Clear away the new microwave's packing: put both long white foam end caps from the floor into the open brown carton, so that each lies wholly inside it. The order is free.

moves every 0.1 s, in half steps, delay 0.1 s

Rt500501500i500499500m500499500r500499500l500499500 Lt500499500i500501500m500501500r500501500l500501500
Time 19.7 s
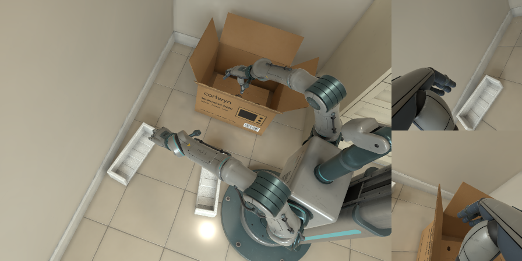C563 R562749444499600500431499573093t515490622i521603619m504605623r487605619l472601598e607652363 L485744359500600501568501427093t515510622i521397619m504395623r487394619l472398598e553653287

R499500496499498498500t500512500i500489503m500488500r500488500l500492504 L496504498502498499500t500488500i500511503m500512500r500512500l500508504
R497500490495498496500i500490503e498502494 L489510495505492497500r500512500
R494500485494496495500t500511500m500489500r500490499e497502492 L480518492507486493500t500489500m500511500r500511500
R495500479493494493500t500511500i500492502m500489500r500490499l501495502e493502490 L473524490509480491500t500488500i500510502m500512500r500510500l500505502
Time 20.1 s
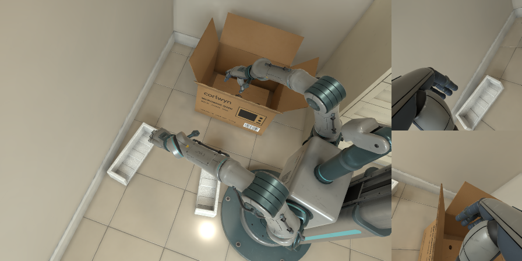C563 R562749442501600498430502572078t515501622i521594622m504594623r488594620l472594602e607652362 L484745359502600503571501430078t515499622i521406622m504406623r488406620l472405602e552653287

R495502476491494491500t500511500i500489501m500488500r500488500l501494502e493502490 L467528489513476491500t500489500i500511501m500512500r500511500l500506502
R496504473490494490500t500509500i500488501m500489500r500489500l500494502e498502494 L463534487517472490500t500491500m500511500r500510500
R492504469487492489500t500506500i500495500m500495500r500494500l500495502e499502496 L461536486517470490500t500494500m500505500r500503500l500504502
R489504461486490488500t500504500i500497500m500497500r500497500l500496502e499500496 L461534486517470490500t500496500i500504500m500503500r500504500l500503501
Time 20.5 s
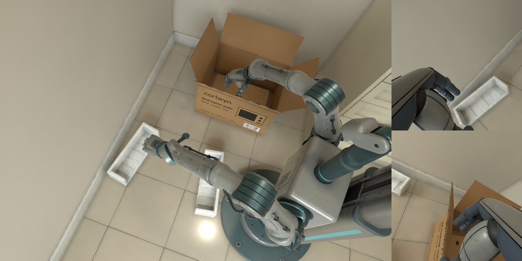C563 R561750436508599492427512568054t515512622i521582623m504581623r488581619l472588604e606653360 L476752356508599514584501445054t515487622i521418623m504419623r488418620l472411604e546657287

R488510449486486483500t500499500i500499500m500498500l500494502e500500500 L461534486519470492500t500501500m500503500l501507502
R486516439483480480500t501512498i500490500m500494499e502500506 L462536485520470493500t501487497i500512499m500506498
R485526434482476481500t500501500i500501500m500499500e505498514 L463536487518470494500t500499500i500501500m500500499l500504501
R486534432486474483500t501513497i500493499m500496499e504498519 L463534490518470494500t501488497i500507499m500502499
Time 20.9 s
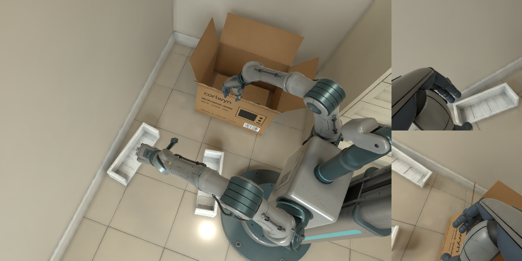C563 R559753424523596482422529556042t515519622i521576623m504577623r488580619l472582606e606652360 L468759354509595530594502466040t516480621i521426623m504424622r488421620l473418606e540662287

R487538438490474490500t500496500i500503499m500503500e499500516 L463534490519470496500t499505501i500495500m500497501
R490538451495474496500i500502500 L463534487519468499500l500501500
R493538463498478501500t499493501 L463532490519468499500
R496538471500482503500 L464530491520470500500l500501500
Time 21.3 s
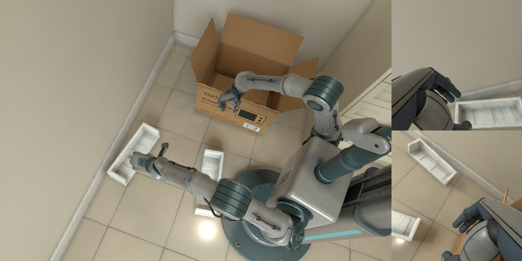C563 R557761412533593482415537538045t515518621i521579623m504579623r488579619l472581607e606652363 L459767352503589545599502489045t515482622i521422623m504422623r488421620l472419606e534668287

R498536467502482506500 L466530490518470502500l500501501
R500538458501480509500 L466530490517468503500
R502536454503480508500 L467530492515468504500
R502530454505484507500 L469530490515468504500l500499500
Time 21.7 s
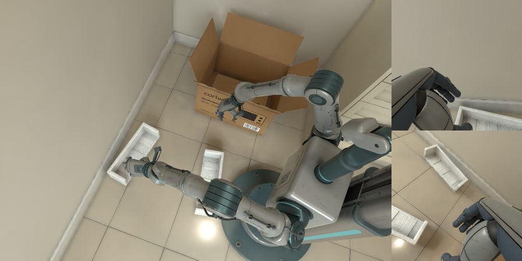C563 R556769404531594488409533526047t515517622i521579623m504579623r488579619l472581607e608652368 L451773350490582556599503513047t515484622i521421623m504421623r488421620l473420607e529674288

R500524456503488505500 L467528489515468504500
R501520457503490505500 L466528490515466507500
R504520460503490505500 L467530492513466508500l500499500
R504516460502490503500 L467528492513466508500
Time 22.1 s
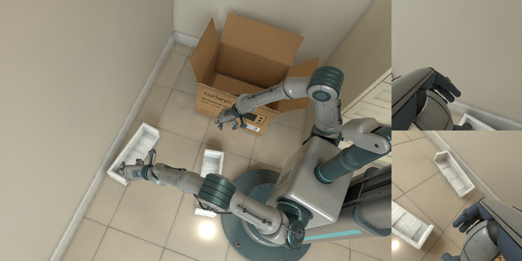C563 R557775393527596495405528517047t515517622i521579623m504579623r488579619l472581607e610651372 L442780348470574561591504541047t515484622i521421623m504421623r488421620l473419607e526683296

R504516460502492503500 L467526492513468508500
R503516459503494505500 L469528490513466508500
R503514456503494505500 L471526491510468507500
R505514452503492505500 L473524493509470509500
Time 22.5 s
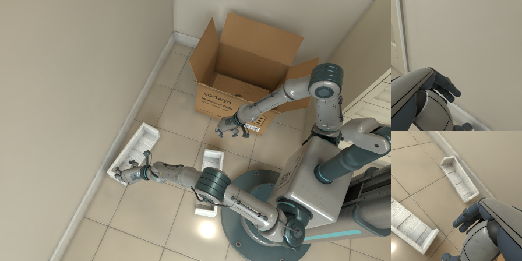C563 R557778386525597498404525513047t515517622i521579623m504579623r488579619l472581607e611651374 L435785346454567558580504560048t515484622i521421623m504421623r488421620l473419607e525690301

R506516449503492505500 L474522491507472510500
R506518447505492504500 L479518495506478508500
R505516445505492504500 L485514496503484505500
R505512445503492505500e489508508 L489510498502488503500
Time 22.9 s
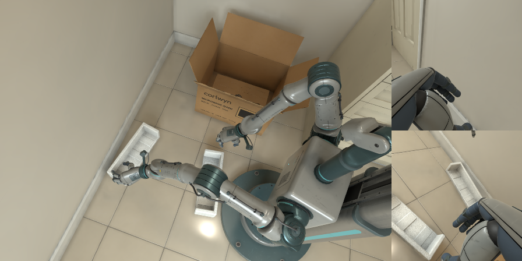C563 R558782374522598504403522508047t515517622i521579623m504579623r488579619l472581607e610652376 L430789344439561552567505574048t515484622i521421623m504421623r488421620l473419607e525700307

R506512447503494505500e486510505 L493504497501492502500
R506514447505494504500 L497502500
R505512452505494504500
R505508462503496505500
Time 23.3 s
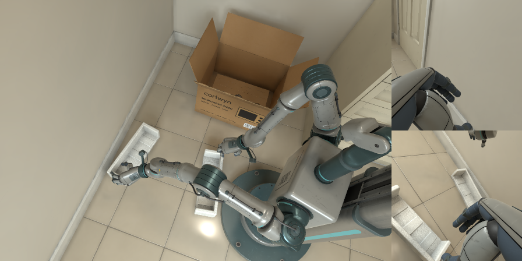C563 R559785361518598509402518503047t515517622i521579623m504579623r488579619l472581607e605655374 L428790344436560549564505577048t515484622i521421623m504421623r488421620l473419607e525703308

R504504478
R500502490
hold
hold
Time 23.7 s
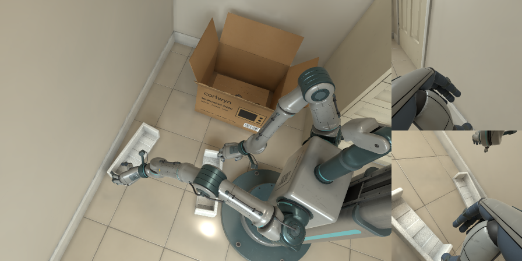C563 R559785358517598510401516503047t515517622i521579623m504579623r488579619l472581607e604655373 L428790344436560549564505577048t515484622i521421623m504421623r488421620l473419607e525703308

hold
R501502502 L500502500
R501510502e501510502 L500510500e502510503
R500520500e502520499 L500520500e502520503
R500528500e503528498 L500528500e500528500
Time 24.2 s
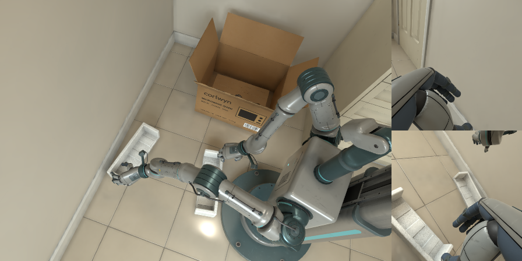C563 R560788358517598509401516503047t515517622i521579623m504579623r488579619l472581607e604657373 L428792344436560549564505577048t515484622i521421623m504421623r488421620l473419607e525705308

R500534500e502536499 L500534500e500536500
R500544500e497544502 L500544500e500544500
R500552500e490550507 L500552500e498552501
R500550500e492548506 L500550500e498548501
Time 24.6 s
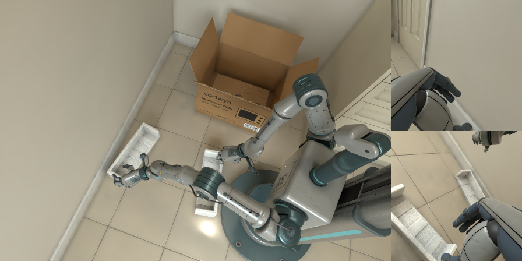C563 R560796358517598509401516503047t515517622i521579623m504579623r488579619l472581607e604664374 L428800344437560549564505577048t515484622i521421623m504421623r488421620l473419607e525712308

R500544500e497544502 L500544500e500544500
R500542500e500542500 L500542500e500542500
R500540500e500540500 L500540500e500542500
R500538500e502538499 L500538500e500538500
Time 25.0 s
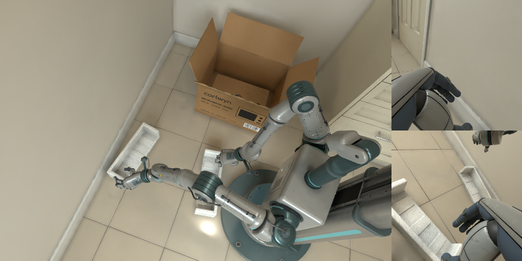C563 R560806358517598509401516503047t515517622i521579623m504579623r488579619l472581607e602674374 L428811344437560549564505577048t515484622i521421623m504421623r488421620l473419607e525722308

R500540500e500540500 L500540500e500540500
R500540500e502540499 L500540500e500540500
R500540500e500542500 L500540500e500542500
R500538500e502540499 L500538500e500540500
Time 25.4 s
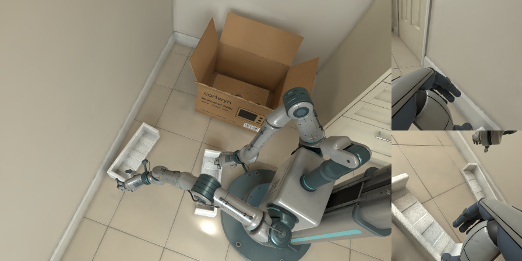C563 R560815358517598509401516503047t515517622i521579623m504579623r488579619l472581607e602683374 L428819344436560549564505577048t515484622i521421623m504421623r488421620l473419607e525731308

R500542500e500540500 L500540500e500542500
R500544500e498544501 L500544500e500544500
R500540500e502540499 L500540500e500540500
R500540500e502540499 L500540500e500540500
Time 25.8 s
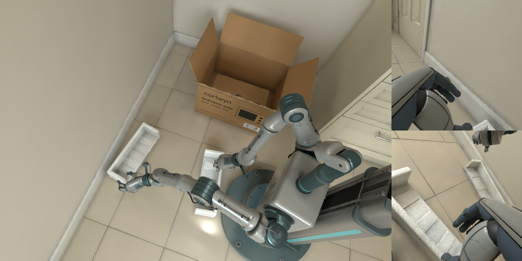C563 R560824358517598509401516503047t515517622i521579623m504579623r488579619l472581607e602692374 L428829344436560549564505577048t515484622i521421623m504421623r488421620l473419607e525740308

R500540500e500540500 L500540500e500540500
R500540500e500540500 L500542500e500542500
R500538500e502538499 L500538500e500540500
R500540500e500540500 L500538500e500540500
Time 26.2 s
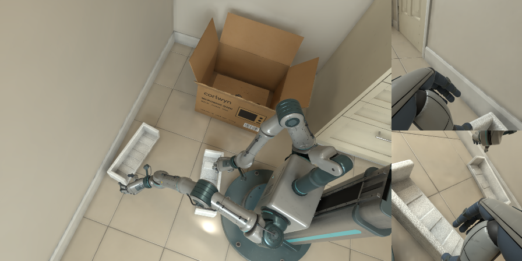C563 R560833358517598509401516503047t515517622i521579623m504579623r488579619l472581607e602701374 L428838344436560549564505577048t515484622i521421623m504421623r488421620l473419607e525749308

R500540500e500542500 L500540500e500540500
R500540500e500540500 L500540500e500540500
R500540500e500540500 L500540500e500540500
R500538500e502538499 L500540500e500540500
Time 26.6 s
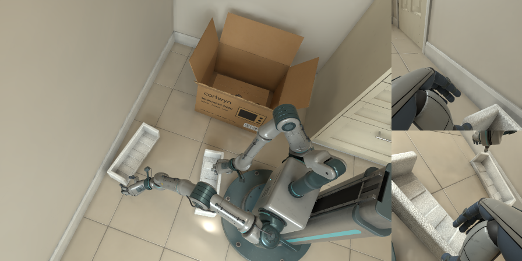C563 R560842358517598509401516503047t515517622i521579623m504579623r488579619l472581607e602710374 L428846344436560549564505577048t515484622i521421623m504421623r488421620l473419607e525758308

R500532500e507534495 L500534500e500534500
R500524500e513526491 L500524500e502526499
R500514500e508516494 L500512500
R500506500e502506499
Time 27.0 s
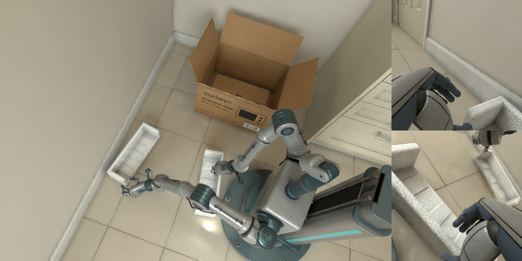C563 R560848358517598509401516503047t515517622i521579623m504579623r488579619l472581607e604718373 L428853344437560549564505577048t515484622i521421623m504421623r488421620l473419607e525766308

Re497502502
hold
hold
R500502500t500501500m500499500r500499500l500499500 L498504501t500499500i500501500m500501500r500502500l500501500
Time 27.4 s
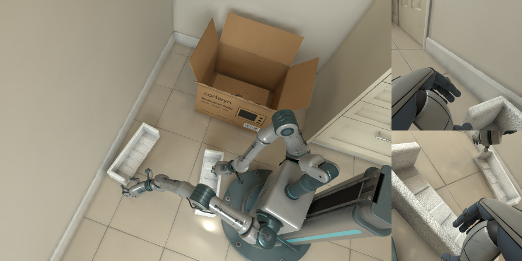C563 R560848358517598509401516503047t515517622i521579623m504579623r488579619l472581607e604718373 L428853344436560549564505577048t515484622i521421623m504421623r488421620l473419607e525766308

R500508497t500505500i500496500m500495500r500495500l501495501 L491510504501500502500t500495500i500505500m500505500r500506500l500505501
R499516496500498503500l500496501 L484516509l500504501
R499526496501498504500i500495500m500496500r500495500 L481520511501500502500t500496500i500505500m500505500r500506500
R499532496502500506500t500503500i500494500m500496500r500495500l500495501 L479518512t500496500i500504500m500505500r500506500l500505501
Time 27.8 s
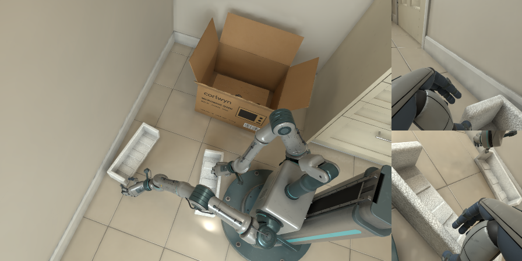C563 R559852358515598510401515502039t515521622i521575623m504574623r488575619l472577607e601721376 L425855346436559549564505577038t515479622i521426623m504426623r488427620l473423607e524772309

R498536494500500507500t500503500i500494500m500496500r500495500l500495500 L479520512t500496500i500504500m500505500r500506500l500505500
R497536492500498507500t500503500i500494500m500496500r500495500l500495500 L480518514501500502500t500496500m500505500r500506500l500505500
R498534494502498506500t500503500i500494500m500496500r500495500l500495500 L480518514t500495500i500503500m500505500r500506500l500505500
R498532494501500504500t500504500i500494499m500496500r500495500l500493500 L482518513t500495500i500503500m500505500r500506500l500507500
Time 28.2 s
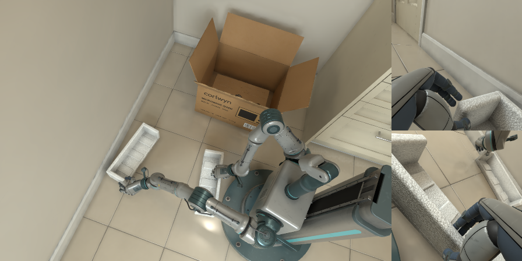C563 R559859357511599511401510501030t515524622i521569623m504570623r488569619l472571608e595727379 L421859348435558550564505577029t515475622i521430623m504432623r488434620l473429608e524779309

R498528494499500506500t500504500i500493499m500496500r500495500 L484514512t500495500i500503500m500505500r500506500
R499520496t500504500m500496500r500495500l501494500 L484514512t500495500i500503500m500505500r500506500l500505500
R500510497t500504500i500498500m500496500r500495500l501496500 L485512510t500497500i500503500m500503500r500506500l500504500
R500504500t500499500i500498500m500496500r500495500l500496500 L489512508t500499499i500503500m500499500r500501499l500504500
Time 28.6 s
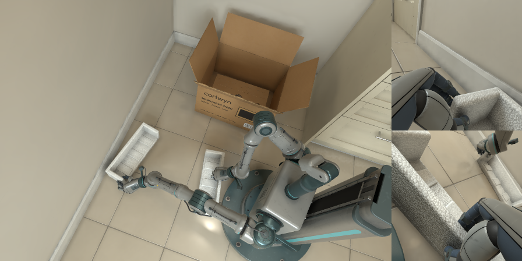C563 R558864355508599510400508501020t515528622i521562623m504564623r488562619l473563608e589734380 L417862351435558550564505577021t515472623i521434623m504437623r487441620l473437608e525791308

Rt500499500i500503500m500496500r500495500l500495500 L493510507i500503500l500504500
Rm500496500r500495500 L495508503i500504500l500504500
Rm500496500r500495500l500495500 Lt500491498i500501499m500503499r500501500l499500500
Rm500496500r500495500l500495499 Lt501485496i500504499m500505499r500501500l500499500
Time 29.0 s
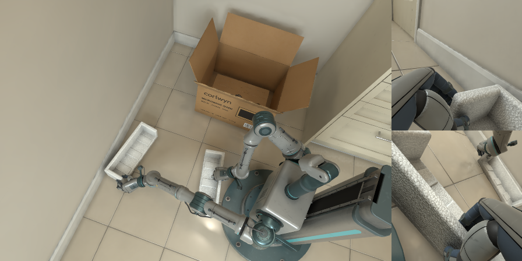C563 R558864356508599510400508501020t515527622i521564623m504560623r488556619l472558608e589734380 L416864352435558550564505577022t516472622i521436623m504436623r487440619l473441608e526797308

Rm500496500 Lt501480494i499508498m500506498r500502499
Rm500495500r500500499 Lt501482494r500504499
Rm500495500r500501500 Li499510498m500507498l500501500
Rt500509498i500495499m500500499r500501500l500503501 Lr501504499
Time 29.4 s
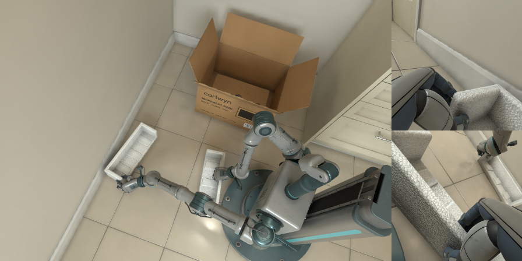C563 R558864356508599510400508501019t515526622i521564623m504556623r487554619l472554607e589734380 L416864352435558550564505577018t516469622i521435623m504437623r487440620l473439608e526797308

Rt501516495i500492498m500499498r500499500 Li500509498
Rt502521494i499490498m500497498 Lr501504499
R500498500t501517495m500493497
R500486500m501492497r501497499l500499500
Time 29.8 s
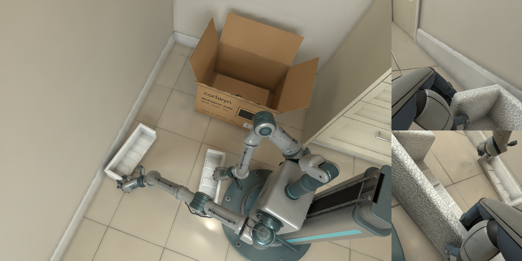C563 R558864356508599510400507501014t516530621i521561622m504558623r487554620l472557607e589734380 L416864352435558550564505577018t516470622i521436623m504438623r488441620l473440608e526797308

R498472501501502502500t500515495i500491498
R497464502503504500500i500492498
R497464502502506499500
R498466504502508499500
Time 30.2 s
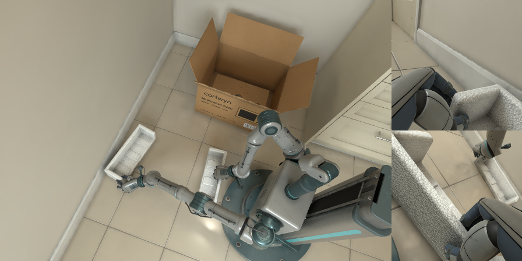C563 R558858356508599511400507504012t516531622i521560622m505556623r488553619l472556607e593729378 L416864352435558550564505577017t516469622i521436623m504438623r488441620l473440608e526797308

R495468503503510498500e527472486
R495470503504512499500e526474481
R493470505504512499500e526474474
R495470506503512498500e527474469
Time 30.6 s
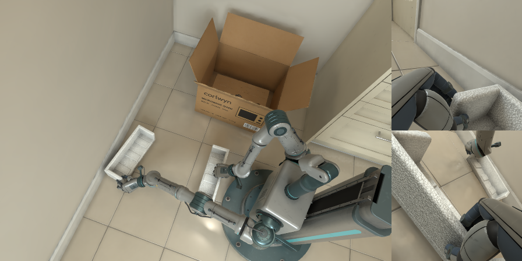C563 R557851357509599513401508512012t516531622i521559622m505556623r488553619l472556607e598723375 L416864352435558550564505577017t516469622i521436623m504439623r488441620l473440608e526797308

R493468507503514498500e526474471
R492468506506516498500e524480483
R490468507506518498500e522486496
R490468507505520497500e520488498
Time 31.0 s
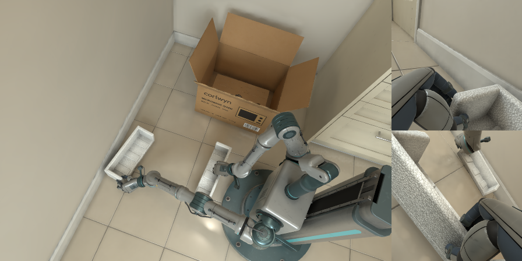C563 R556844358512598515403509523011t515531621i521559622m505556623r488553619l472556607e604717370 L416864352435558550564505577016t516469622i521436623m504439623r488442620l473440608e526797308

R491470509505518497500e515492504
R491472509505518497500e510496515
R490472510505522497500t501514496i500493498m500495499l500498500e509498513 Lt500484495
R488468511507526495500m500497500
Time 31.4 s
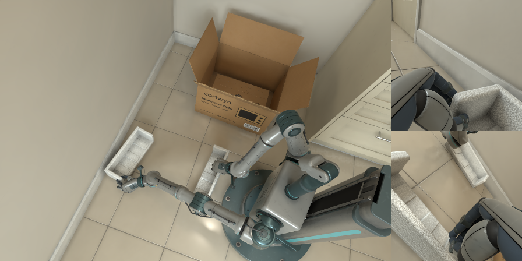C563 R554836360518597516409510540000t516543618i521554621m505550621r488552619l472555607e608715372 L416864352435558550564505577016t516469622i521437623m504439623r488442620l473440608e526797308

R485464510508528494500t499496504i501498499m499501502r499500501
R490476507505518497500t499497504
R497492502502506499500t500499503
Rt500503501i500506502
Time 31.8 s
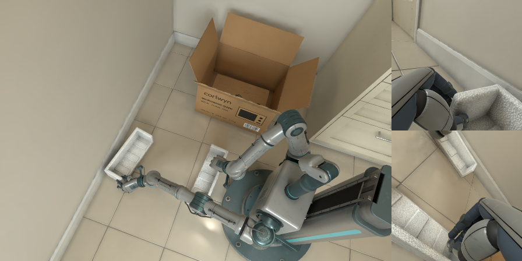C563 R552831362522596517415511552000t515540622i522552620m504551623r487552620l472554607e610715371 L416864352435558550564505577016t515468622i521437623m504439623r488442620l473440608e526797308

Ri499507502
R500502500t500489499i499510502m500511500r500510500l500514501
R503512500497496502500t500476499i500519501m500522500r500526501l500521501
R507522500495490503500t500475500i500518501m500526501r500528501l500519500
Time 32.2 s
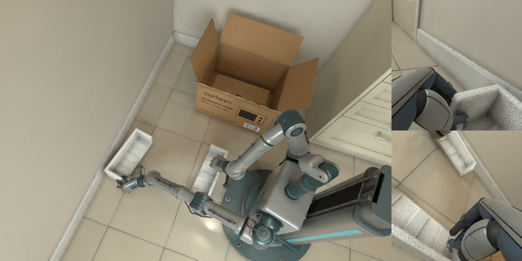C563 R552832362522596516415511551017t515532622i521566623m504562623r487563621l472566608e609715371 L416864352435558550564505577015t515468622i521437623m504439623r488442620l473440608e526797308

R509526499495488503500t500484500i500513500m500516500r501516499l501510499
R506526498495488503500m500507499r500505498l501509499
R506526498493488505500
R507526500493488505500
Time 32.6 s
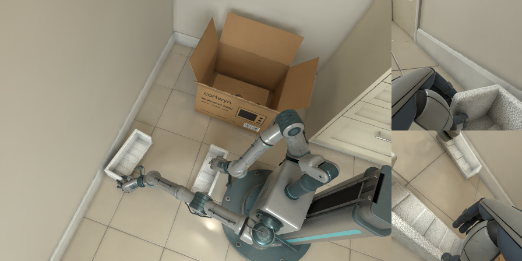C563 R553838362517597514410510543047t515517622i521578623m504578623r487579619l473580607e607716372 L416864352435558550564505577015t515468622i521437623m504439623r488442620l473440608e526797308

R507528500495490503500 Lt501486495m501506497r500504498
R507528500493488505500
R509528499493488505500
R508526497493488505500
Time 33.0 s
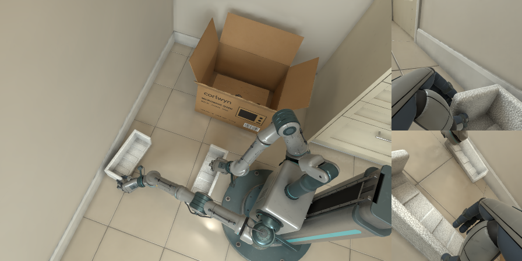C563 R555844361513599511406509534047t515516622i521579623m504579623r487579619l473581606e604718374 L416864352435558550564505577015t516468622i521437623m505440622r487443619l473440608e526797308

R504524499495490503500
R504518499497492502500
R503512500497494502500
R503508500
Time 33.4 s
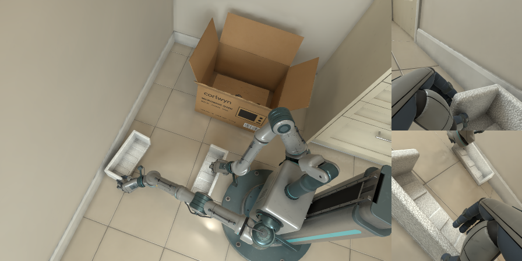C563 R556848361511599509404508528047t515516622i521579623m504579622r487579619l473581606e602721377 L416864352435558550564505577014t516468622i521437623m505440622r487443619l473440608e526797308

hold
hold
R499512498t500503500i500501500m500498500r500498500l500498500
R498526497t500506500i500498500m500496500r500495500l500495501
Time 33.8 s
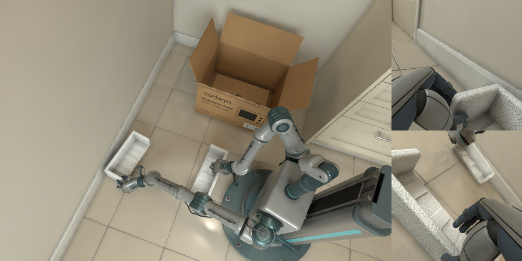C563 R556849361510599509404507527047t515516622i521579623m504579623r487579619l473581607e601722378 L416864352435558550564505577014t516467622i521437623m505440622r487443619l473440608e526797308

R498536497m500496500l500497501
R498540497t500504500m500496500r500495500l500495501
R499544496500498503500t500503500i500493500m500496500r500495500l500495501
R499544496t500503500i500492500m500496500r500496500l500495500
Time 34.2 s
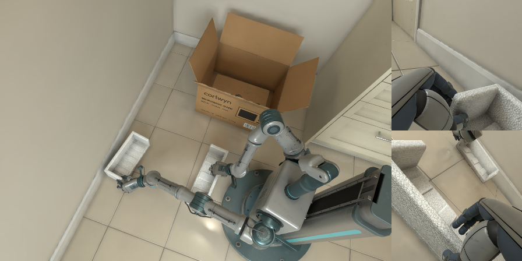C563 R555858360510599509404507527036t515523622i521575623m504573622r487572619l473575608e592730379 L416864352435558550564505577014t516467622i521437623m505440622r487443619l473440608e526797308

R498536497t500504500i500492500m500496501r500496500l500496500
R499526498t500504500i500492500m500496501r500496500l500496500
Rt500504500i500492499m500495500r500496500l500494500
R500504500t500504500i500493499m500494500r500496500l500494500
